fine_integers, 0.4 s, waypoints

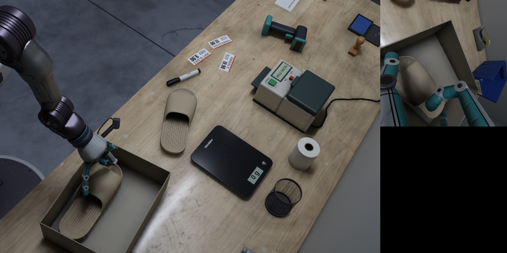R 529 138 144, 64 19 -74, 59 -74 32, 115, tips 0 -82 116, -15 -9 80, -81 47 107. Camera 880 -317 1230, -21 53 -82, 81 57 16
52908,13782,14371,26443,10930,10931,11522,0,-8169,11642,-1505,-869,7991,-8129,4694,10702

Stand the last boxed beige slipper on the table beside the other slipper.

53018,12650,14057,26485,10647,10791,11502,0,-8139,11657,-1482,-914,8031,-8080,4676,10728
